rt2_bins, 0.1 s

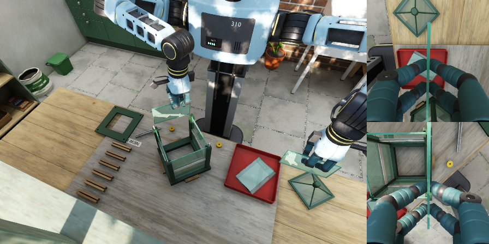R 427 -79 291, 5 -5 -100, -74 -68 0, 0, tips 19 -5 130, 19 7 130, -19 7 130, -19 -6 130. L 487 362 260, 0 0 -100, 100 -4 0, 0, tips 19 6 131, 19 -6 131, -19 -6 130, -19 6 130. Camera 846 125 810, -54 -25 -80, -35 93 -5

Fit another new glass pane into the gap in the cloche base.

0 128 128 128 128 128 128 255 128 128 128 128 128 128 128 128 128 128 128 128 128 128 128 128 128 128 255 128 128 128 128 128 128 128 128 128 128 128 128
